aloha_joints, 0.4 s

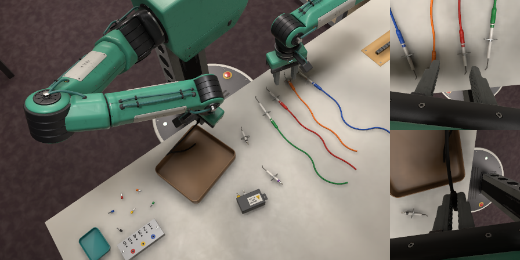R joints 135 50 -129 134 122 -79 147, 352 -232 956, -26 -5 -96, -95 -18 26, 9. L joints 96 32 -90 129 92 -88 76, 407 67 920, 7 -3 -100, -36 -93 0, 46. Torso joints 535. Camera 859 -491 1983, -42 19 -89, 63 77 -13
[1.675, 0.552, -1.568, 2.256, 1.603, -1.540, 1.335, 0.42, 2.350, 0.876, -2.245, 2.336, 2.135, -1.376, 2.563, 0.08, 0.535]

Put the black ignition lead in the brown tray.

[1.675, 0.552, -1.568, 2.257, 1.603, -1.541, 1.336, 0.42, 2.109, 0.904, -2.208, 2.282, 1.871, -1.316, 2.585, 0.00, 0.534]
